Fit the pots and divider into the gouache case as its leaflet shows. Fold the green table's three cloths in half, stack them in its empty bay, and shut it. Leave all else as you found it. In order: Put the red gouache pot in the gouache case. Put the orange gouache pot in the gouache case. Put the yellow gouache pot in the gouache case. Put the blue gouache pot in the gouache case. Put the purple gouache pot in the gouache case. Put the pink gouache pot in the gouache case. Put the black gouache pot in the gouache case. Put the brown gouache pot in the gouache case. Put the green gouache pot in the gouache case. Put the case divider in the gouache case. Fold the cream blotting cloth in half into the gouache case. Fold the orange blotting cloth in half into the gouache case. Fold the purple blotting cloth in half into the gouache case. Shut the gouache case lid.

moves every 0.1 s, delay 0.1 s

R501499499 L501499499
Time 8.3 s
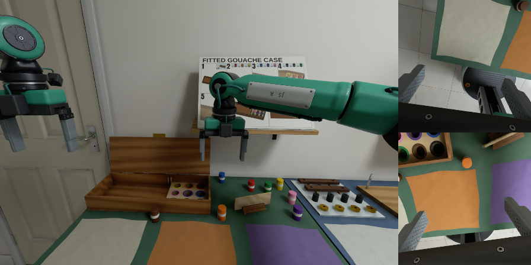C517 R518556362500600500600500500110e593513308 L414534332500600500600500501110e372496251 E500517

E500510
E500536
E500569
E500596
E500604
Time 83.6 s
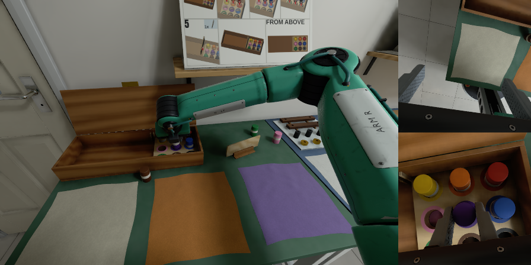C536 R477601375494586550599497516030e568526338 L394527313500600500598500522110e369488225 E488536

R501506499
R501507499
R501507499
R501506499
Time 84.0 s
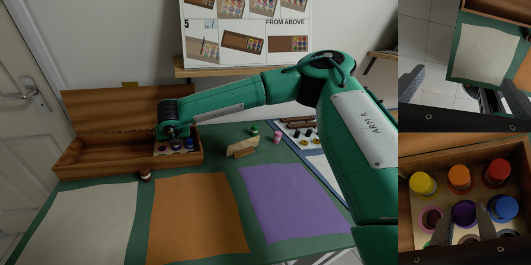C536 R476603375494586550599497516030e568527339 L394527313500600500598500522110e369488225 E488536

R501505499
R501503499
hold
R501503500
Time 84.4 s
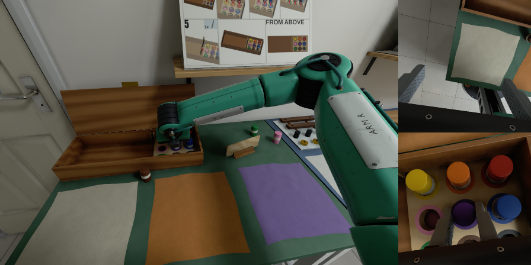C536 R476606375494586551599497516030e567528340 L394527313500600500598500522110e369488225 E488536

hold
hold
R501502500499500500510
R501501500499500500506
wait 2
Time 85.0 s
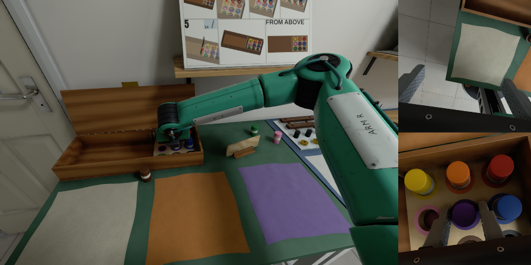C536 R476606375495587550599497516035e567529340 L394527314500600500598500522110e369488225 E488536

R501498498
hold
hold
hold
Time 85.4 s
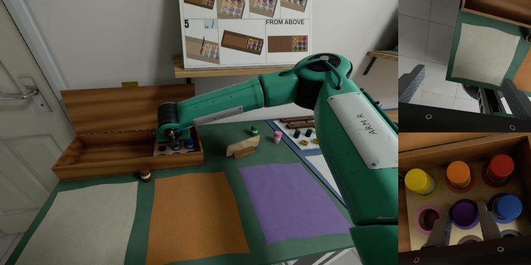C536 R476606375494587550599497516036e567529340 L394527313500600500598500522110e369488225 E488536

R501490495500500501500
R503481490
R508470485500500502500e512482492
R515465483
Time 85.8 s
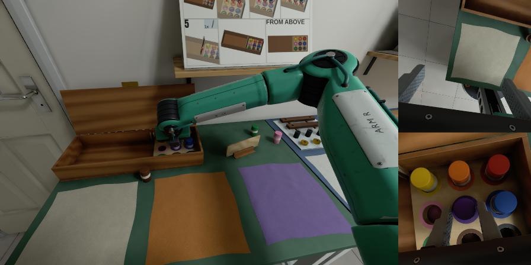C536 R477601372493586550599498516036e569527339 L394527313500600500598500522110e369488225 E488536

R527467487
R537475493500500500510
R545486500
R547494504
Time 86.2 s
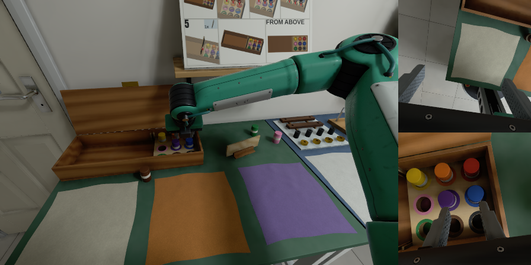C536 R486590368492586550599499516041e581519334 L394527314500600500598500522110e369488226 E488536

R548498506
R547499507e544506485
R547500507e543507483
R547500507e542508481
